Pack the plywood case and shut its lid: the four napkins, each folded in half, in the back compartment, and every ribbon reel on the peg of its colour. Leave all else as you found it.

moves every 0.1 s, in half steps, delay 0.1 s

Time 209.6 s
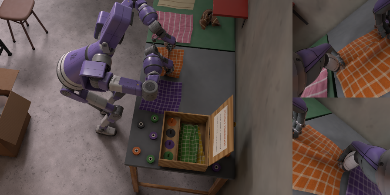C561 R526943549500600500599500488000t516542623i521556625m505556625r487553622e498890477 L531943593500600500401500512000t515456624i522447626m504449625r488449622e467893662

Ri499494498 L498490501t500523501i500483501m500481501r500480501
L498486501501500502500t500528501i500475500m500478501r500477500
L498486501t500523499m500479499r500478499
L499488498501500502500m500487499r500487499
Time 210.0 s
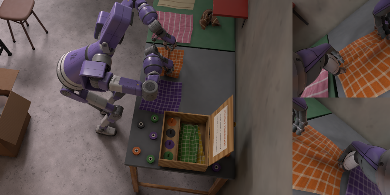C561 R526943549500600500599500488000t516542623i521556625m505555624r487552622e498890477 L530941593499600500401499512027t515474625i522432626m504433626r487432623e467893662

L499492498t500505499
L500496500
hold
hold
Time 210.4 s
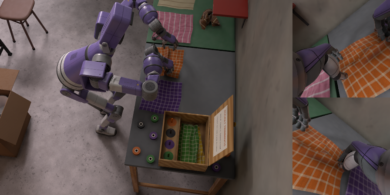C561 R526943549500600500599500488000t516542623i521556625m505555624r487552622e498890477 L530939593499600500401499512051t515487624i522420625m504420625r487419622e468892662

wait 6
L500506500
L500512500
L498520501501500502500
L498524501
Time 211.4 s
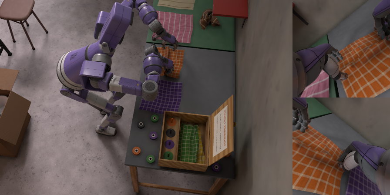C561 R526943549500600500599500488000t516542623i521556625m505555624r487552622e498890477 L530941593498600500401498512052t515487624i522420625m504420625r487419622e468893662

L498524501
L498520501
L500514500
L500510500501500502500
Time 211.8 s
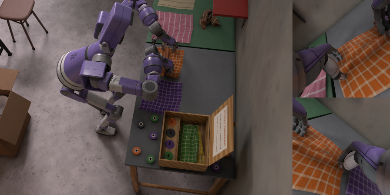C561 R526943549500600500599500488000t516542623i521556625m505555624r487552622e498890477 L530946593498600500401498512052t515487624i522420625m504420625r487419622e468894662

hold
L500502500
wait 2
L500502500
L500506500
L500508500
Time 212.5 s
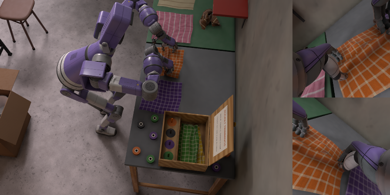C561 R526943549500600500599500488000t516542623i521556625m505555624r487552622e498890477 L530947593497600501401497512052t515487624i522420625m504420625r487419622e468894662

L500508500i499499500
L498510501
L498508501
hold
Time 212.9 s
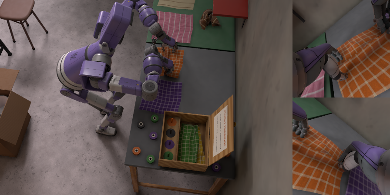C561 R526943549500600500599500488000t516542623i521556625m505555624r487552622e498890477 L530947593498600500401498512051t515487624i521421625m504421625r487419622e468895662

Li499498500
Lm501498501
hold
Li500497500
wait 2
Lt500494500i500505500m500505500r500506500
Lt500489500i500511500m500511500r500511500
Lt500488500i500512500m500512500r500512500
Lt500490500i500512500m500502500r500506500
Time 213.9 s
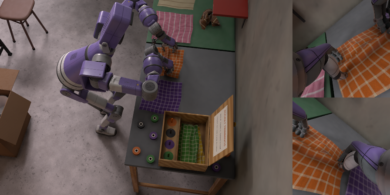C561 R526943549500600500599500488000t516542623i521556625m505555624r487552622e498890477 L530947593498600501401498512045t515482624i521422625m504422625r487424622e468895662

Lt500499500i500502500m500501500r500503500
Lt501495499i500507499m500501500r500503500
Lt501491498i500510498m500505499
hold
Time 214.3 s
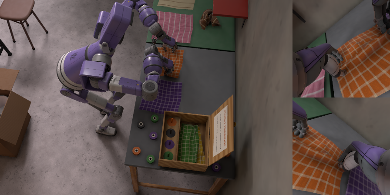C561 R526943549500600500599500488000t516542623i521556625m505555624r487552622e498890477 L530947593498600500401498512033t515475624i521425626m504427625r487431622e468895662

Lm500503499r500502500
Lt500496499i499509499m500503500r500502500
L496508499r500502500
L496510501m500502500r500502500
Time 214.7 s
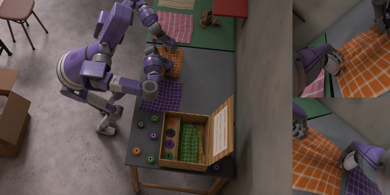C561 R526943549500600500599500488000t516542623i521556625m505555624r487552622e498890477 L530947593498600500401498512019t516465622i521430625m504432624r487435622e468895662

Lt500498500i500509499m500502500r500502500
L494508502t500498500r500502500
Lt500498500i500509498m500502500r500502500
L494510502t500498500i500509498m500502500r500502500
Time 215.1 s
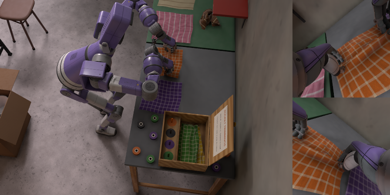C561 R526943549500600500599500488000t516542623i521556625m505555624r487552622e498890477 L530947593498600500401498512014t516463622i521432626m504435624r487437622e468895662

Lt499500500r500502500
Lt499502501i500505499
Lt499504501r500502500
Lt500504501i500504499m500499500
Lt500504501i500503500m500499501
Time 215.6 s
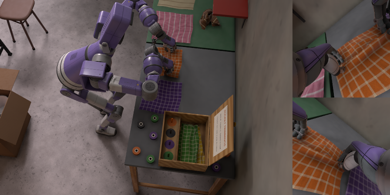C561 R526943549500600500599500488000t516542623i521556625m505555624r487552622e498890477 L530947593498600500401498512014t515465623i521434625m504437624r487440622e468895662

hold
Lt500503501
hold
Lt500503501i500502500m500498500r500498500
L494510502502500506500t500507500i500497500m500494500r500491500
L494508502500500508500t500512500i500492500m500490500r500487500
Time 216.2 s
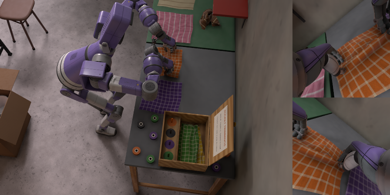C561 R526943549500600500599500488000t516542623i521556625m505555624r487552622e498890477 L530947593498600500401498512020t515470624i521433626m504435625r487440622e468895662

L494508502501500510500t500512500i500492500m500490500r500490500
L492508502501500510500t500508500i500492500m500492500r500490500
L492508500503500510500i500492500m500494500
L490508501502500508500i500493500m500495501r500496500
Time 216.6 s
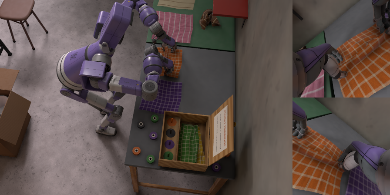C561 R526943549500600500599500488000t516542623i521556625m505555624r487552622e498890477 L529947593493600500401493512040t515481624i521427625m504426625r487426622e468895661

L490506503
L490506503i500496501
hold
L496508501m500501501
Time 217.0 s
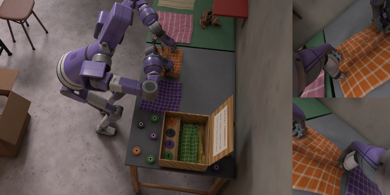C561 R526943549500600500599500488000t516542623i521556625m505555624r487552622e498890477 L527947593492600501401492512046t515482624i521422625m504421625r487424622e468894662

Li500500501m500502500
Lm500503500
Li500501500m500504500
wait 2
Lt500499500i500502500m500502500r500502500
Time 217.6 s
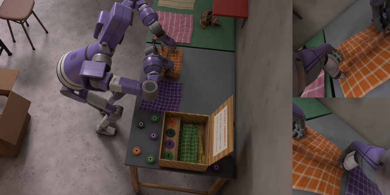C561 R526943549500600500599500488000t516542623i521556625m505555624r487552622e498890477 L527947593492600501401492512044t515482624i521422625m504424625r487424622e468894662

L492508502t500495500i500505500m500505500r500506500
L486508502
L482508503i500501500m500505500r500506500
L480510504t500496500i500501500m500505500r500506500
L480510504501500502500i500500499m500505500r500506500
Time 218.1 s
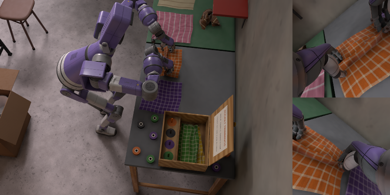C561 R526943549500600500599500488000t516542623i521556625m505555624r487552622e498890477 L526947594492600501401492512039t515478624i521419626m504429625r487430622e467894662

L482508503t500497500i500499500m500505500r500506500
Lt500497500i500499500m500505500r500506500
L494508502t500496500m500505500r500506500
L500508500501502502500i500501500m500505500r500506500
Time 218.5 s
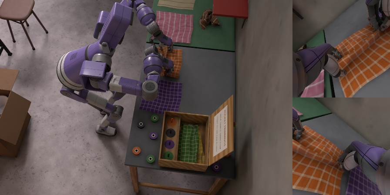C561 R526943549500600500599500488000t516542623i521556625m505555624r487552622e498890477 L523947594493600500401493512037t515475624i521411625m504435625r487437622e465894663

L502508499t500497500m500505500r500506500
L504508501502500501500t500497500m500505500r500506500
L506508500t500497500m500505500r500506500
L506508500501500502500t500497500m500505500r500506500
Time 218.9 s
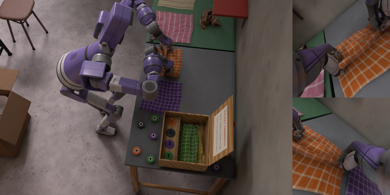C561 R526943549500600500599500488000t516542623i521556625m505555624r487552622e498890477 L524947594494600501401494512029t515471624i521412625m504441626r487444622e465894663

L504508501500500500500t500497500m500505500r500506499
Lt499497500m500506499r500505499
L502508499500500500500t499496500m500506499
Lt500496500m500506499
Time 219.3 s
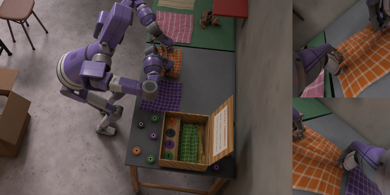C561 R526943549500600500599500488000t516542623i521556625m505555624r487552622e498890477 L525947594495600501401495513021t515467624i521416625m504447626r487451621e465894663

Lt500496500m500505500
L501508502t500495500
Lt500494499m500501499
L501510502t500493499
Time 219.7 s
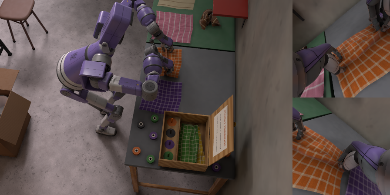C561 R526943549500600500599500488000t516542623i521556625m505555624r487552622e498890477 L525947594496600500401496513017t515465625i521417625m504450626r487453621e465894663

Lt499493499
hold
Lt499494500
Lt499493499
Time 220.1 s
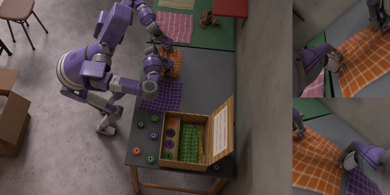C561 R526943549500600500599500488000t516542623i521556625m505555624r487552622e498890477 L525947594496600500401496513012t516461625i521417625m504450625r487453621e465894663

Lt499493499
Lt499495498i500502500r500487500
Lt499491496i500505500m500503499
Lt500489495i500507500
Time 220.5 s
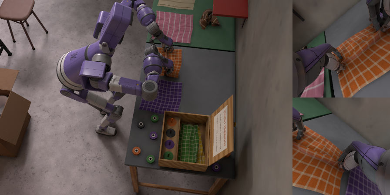C561 R526943549500600500599500488000t516542623i521556625m505555624r487552622e498890477 L525947594496600500401496513011t516459626i521417625m504449625r487451621e465894663

L500510500500498500500t499495497i500508500m500499499r500494501
L500510500501498498500t498507500i500511500m500491500r500494501
L502510501501500496500t498517501i500513501m501488500r500493500
L504508501501500496500t498519501i500513500m501487500r500494500
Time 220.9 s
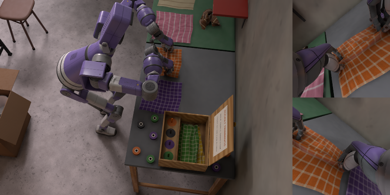C561 R526943549500600500599500488000t516542623i521556625m505555624r487552622e498890477 L526947594498600500401498512007t517456623i521420625m504447625r487438622e465894663

L504508501499500498500t499512500i500513499m500490500
L504510501500500500500i499512498
L504508501t500502500i499512498
L504508501i500509499
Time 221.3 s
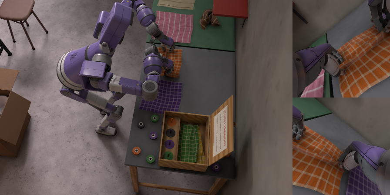C561 R526943549500600500599500488000t516542623i521556625m505555624r487552622e498890477 L528948593502600500401502512026t515473624i521431626m504433625r487432622e465895663

Lt500502501i500499500
L502506499i500495501
hold
hold
